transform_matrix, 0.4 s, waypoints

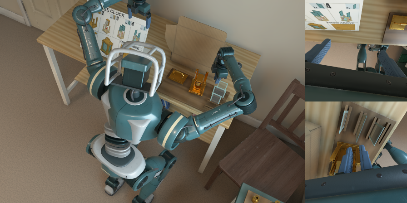R 495 -181 161, 2 1 -100, -73 -68 -2, 16. L 415 298 347, 0 0 -100, 0 -100 0, 110. Base. Camera -536 -485 1401, 46 32 -83, 62 -79 4
right matrix: 0.683 -0.730 0.018 0.495 -0.730 -0.683 0.006 -0.181 0.008 -0.017 -1.000 0.161; gripper: 0.016
left matrix: 1.000 -0.001 0.000 0.415 -0.001 -1.000 0.000 0.298 0.000 0.000 -1.000 0.347; gripper: 0.110
base: 0.000 0.000 0.000

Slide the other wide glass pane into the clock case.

right matrix: 0.285 -0.958 0.030 0.501 -0.959 -0.284 0.006 -0.216 0.003 -0.031 -1.000 0.141
left matrix: 1.000 -0.001 0.000 0.416 -0.001 -1.000 0.000 0.298 0.000 0.000 -1.000 0.347
